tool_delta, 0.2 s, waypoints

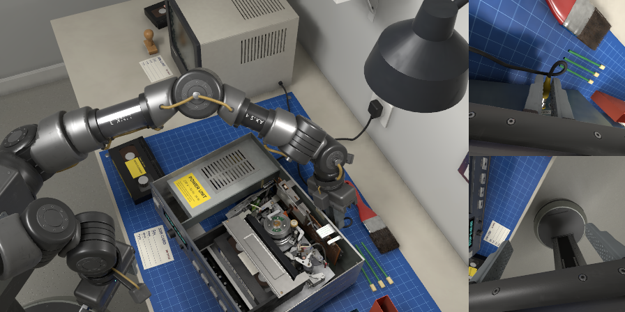R -213 932 389, 0 100 0, -37 0 -93, 110. L 246 1117 658, 22 93 -28, 61 -36 -71, 12. Camera 1184, 0 79 61, 100 0 0

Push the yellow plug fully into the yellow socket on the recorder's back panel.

R500500500 L498502500500500500488
